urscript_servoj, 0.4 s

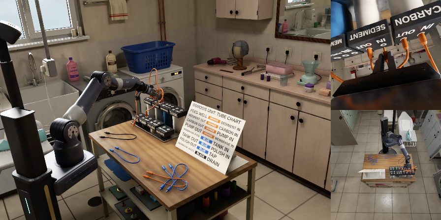R joints -2 66 39 -39 31 50, 862 -48 209, 73 -30 -61, 38 93 -1, 13. Torso joints 531. Base. Camera -859 -1200 935, 78 50 -37, 51 -86 -6
servoj([-0.0303, 1.1565, 0.6762, -0.6829, 0.5397, 0.8670])
rq_move(225)
set_torso([0.531])
set_base([0.000, 0.000, 0.0000])

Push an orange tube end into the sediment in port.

servoj([-0.0308, 1.1722, 0.6790, -0.7077, 0.5277, 0.8919])
rq_move(255)
set_base([0.000, 0.000, -0.0001])
